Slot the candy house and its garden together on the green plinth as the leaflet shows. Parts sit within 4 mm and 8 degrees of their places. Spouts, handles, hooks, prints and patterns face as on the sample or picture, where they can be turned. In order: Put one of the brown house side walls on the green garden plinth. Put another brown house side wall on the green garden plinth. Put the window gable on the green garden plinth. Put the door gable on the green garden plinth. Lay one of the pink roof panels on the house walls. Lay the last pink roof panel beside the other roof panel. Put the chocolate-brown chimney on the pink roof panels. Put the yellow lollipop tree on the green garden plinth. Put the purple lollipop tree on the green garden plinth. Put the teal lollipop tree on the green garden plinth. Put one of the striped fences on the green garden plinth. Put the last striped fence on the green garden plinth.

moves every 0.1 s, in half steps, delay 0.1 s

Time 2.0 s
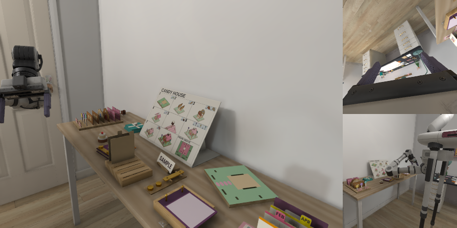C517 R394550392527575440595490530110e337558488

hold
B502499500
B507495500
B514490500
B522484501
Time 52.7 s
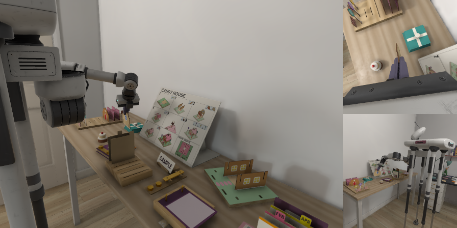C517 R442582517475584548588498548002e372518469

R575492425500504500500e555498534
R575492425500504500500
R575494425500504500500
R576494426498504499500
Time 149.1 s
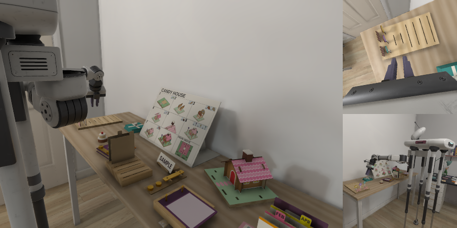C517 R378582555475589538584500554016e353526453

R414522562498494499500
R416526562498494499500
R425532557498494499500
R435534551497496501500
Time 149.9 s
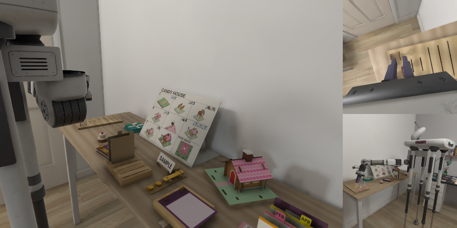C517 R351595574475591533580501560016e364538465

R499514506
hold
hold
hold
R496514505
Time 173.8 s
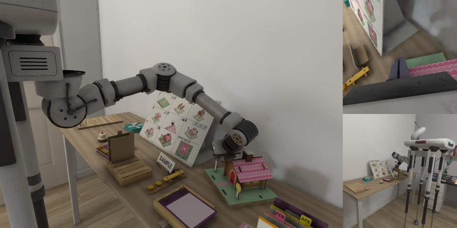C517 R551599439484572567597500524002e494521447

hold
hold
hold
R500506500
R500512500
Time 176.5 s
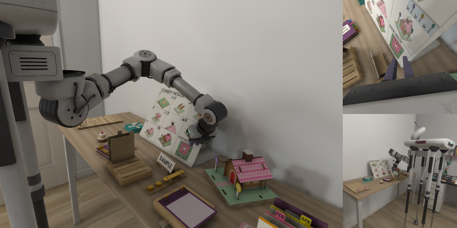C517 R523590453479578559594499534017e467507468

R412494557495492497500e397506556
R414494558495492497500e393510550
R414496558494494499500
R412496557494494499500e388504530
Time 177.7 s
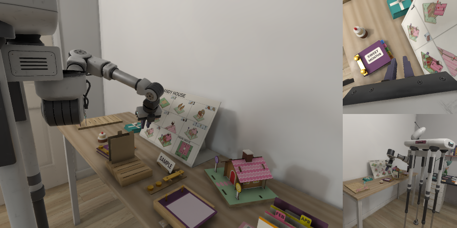C517 R465588490476585547588498548017e392512476

R412498557496494498500e408498455
R414498558496494500500e414500453
R414498558496494500500
R414498558496494498500
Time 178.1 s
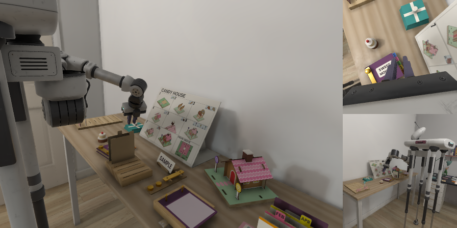C517 R446587502475587543586499552017e373512466

R412498557496496498500
R412498557496496498500
R414498558496494498500
R414500558496494498500
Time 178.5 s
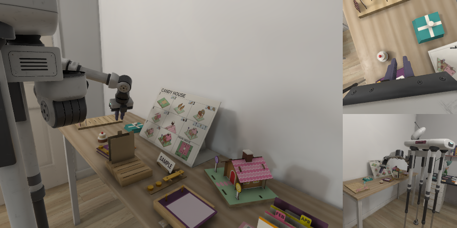C517 R427587514475589539584500555017e361513456

R414500558496496498500
R414500558496496498500
R414502558496496498500e475518479
R412502557498496499500e485500481
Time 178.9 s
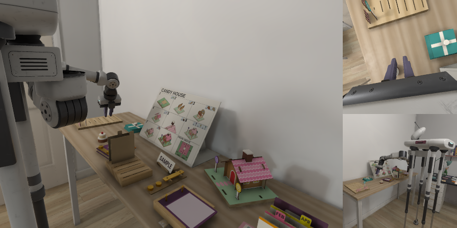C517 R408587527475590535582500558017e354516450

R414502558498496499500e497480488
R413502560498496499500e502480492
R413504560498496499500e504490500
R414504558e503502504
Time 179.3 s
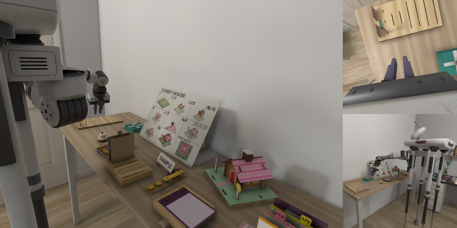C517 R388588539475591533580500560017e354513448

R423504553
R430508548
R445512540
R458518531
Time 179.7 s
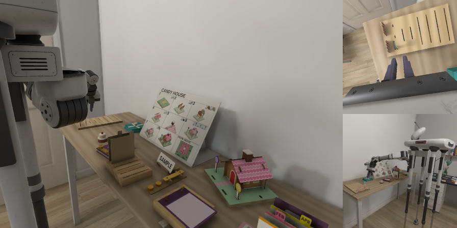C517 R372589550475591532580501561017e354517450

R477520520
R490518511
R497510505
hold
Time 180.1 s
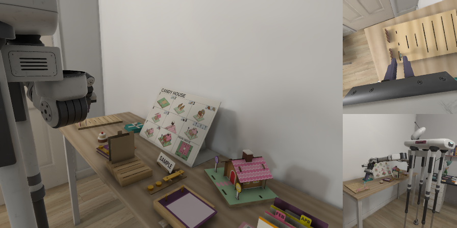C517 R367593554475591532580501560017e354520452

R500500500
hold
R500502500
R496514505
R491526509
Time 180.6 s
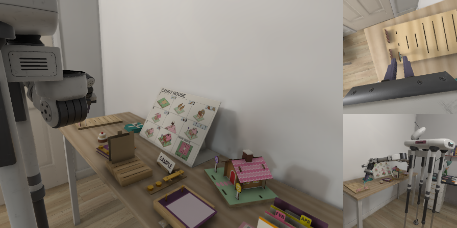C517 R367593554475591533580500561017e354521452

R490530511
R493528510
R495516506
hold
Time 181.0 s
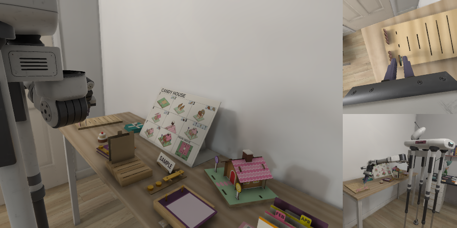C517 R365599556475591533580501561017e355524454

hold
hold
R500500500500500500483
hold
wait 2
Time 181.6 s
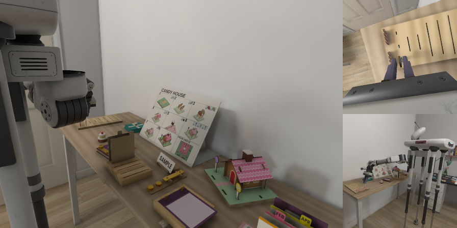C517 R365599556475591533580501561009e355524454

hold
hold
R500500500
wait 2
Re496516500
Re487544496
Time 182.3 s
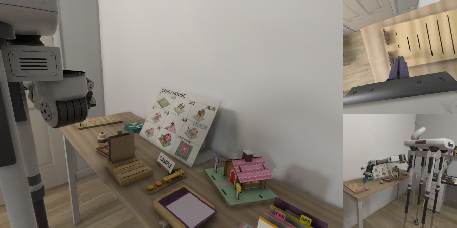C517 R365599556475591533580500561002e354525454

R500500500e482564491
Re486572493
Re491572496
R499500502
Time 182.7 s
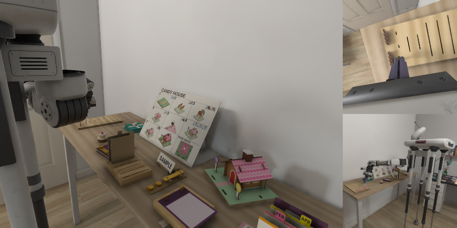C517 R365599556475591532580500560002e351540452

hold
hold
R498478499
R501452498
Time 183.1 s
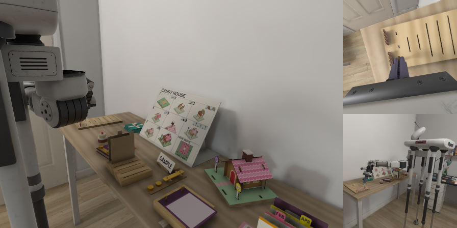C517 R365599556475591532580501561002e351540452

R511430487500502500500
R526422475500504500500
R543424458500506500500
R554436444
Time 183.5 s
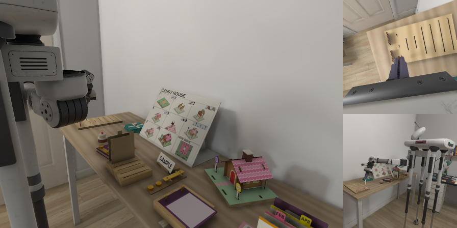C517 R369584553475591533581500559002e350532449

R500500500500500500500
hold
hold
hold
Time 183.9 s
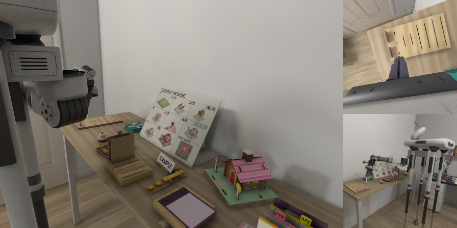C517 R371582551476591534582500558002e350532449

hold
R500500500
R521494502500500500500
R550488502500502500500
R575484492500504500500
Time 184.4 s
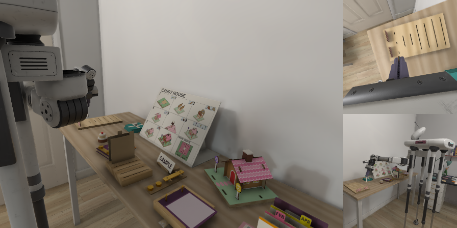C517 R374581552476591534582500558002e351531451

R589482477500504500500
R594482463500504500500
R595484455500504500500
R593488447498504499500
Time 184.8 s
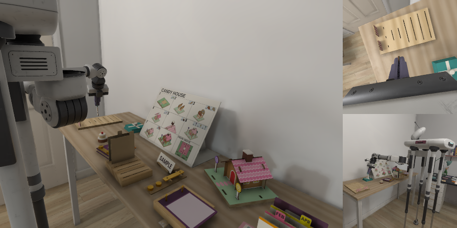C517 R393577546477591535583500555002e354527454

R590490444498504499500e514492513
R589490441500504500500e514492513
R588490438500504500500e520492519
R586490438498506499500
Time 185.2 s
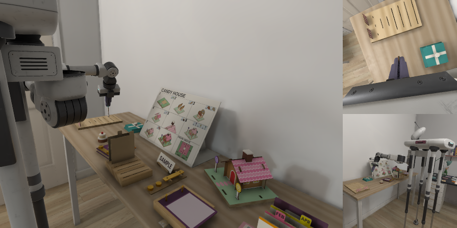C517 R413575534478591536585500553002e358524457

R585492435
R584492434498504499500
R582494433500504500500
R583494431500504500500
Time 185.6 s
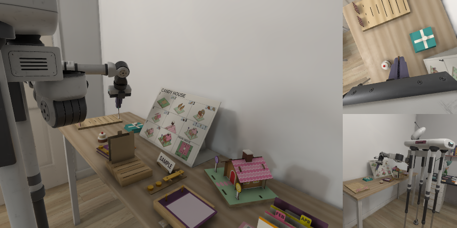C517 R432573520479591536587500550002e364521462

R583496431498504499500
R581496430498504499500
R581496430500504500500e558492537
R580496428500504500500
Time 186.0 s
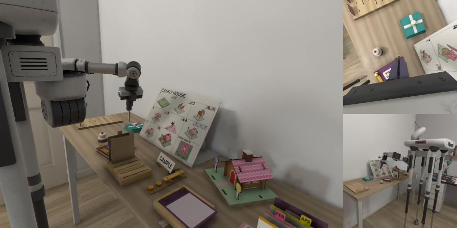C517 R450572506480591537588500547002e375518470

R580498428498504499500
R579500430498504499500
R580500428500504500500
R578500427500504500500
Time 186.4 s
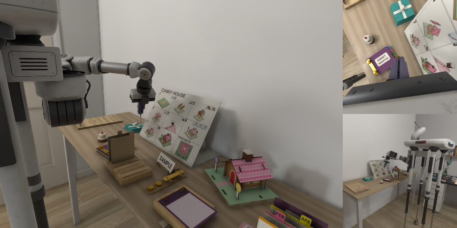C517 R468572490482591537589500545002e392515477

R580500428498504499500
R580500428498504499500e600496522
R578500427500504500500e606498516
R578502427500504500500
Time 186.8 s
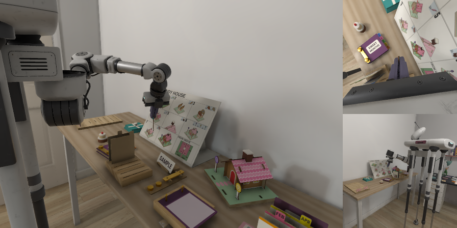C517 R485572475483591537591500542002e414514482

R578502427500504500500
R578502427498504499500
R578504427498504499500
R578504427500504500500
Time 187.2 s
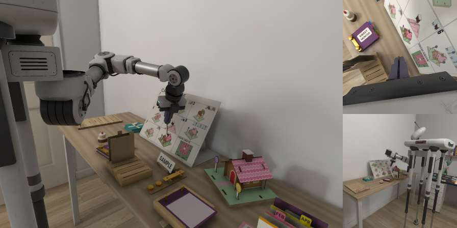C517 R502572459484591538592500540002e437512481

R578506427500504500500
R578506427498506499500
R579508430
R579508430501504498500
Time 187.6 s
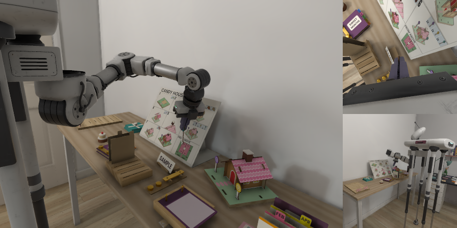C517 R520573443485591538593501537002e460513473

R580510428501504498500e594516450
R580510428501506498500e587502440
R579512430500506500500e580488432
R579512430e574496431
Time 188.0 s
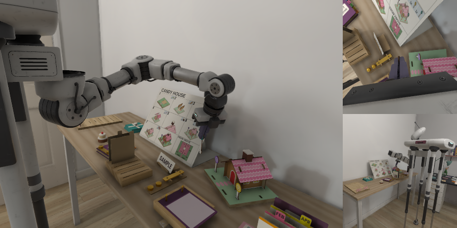C517 R537575428486591539594500534002e479513460

R581514430498504499500
R584518434498506499500
R583522436501506498500
R584526438501504498500
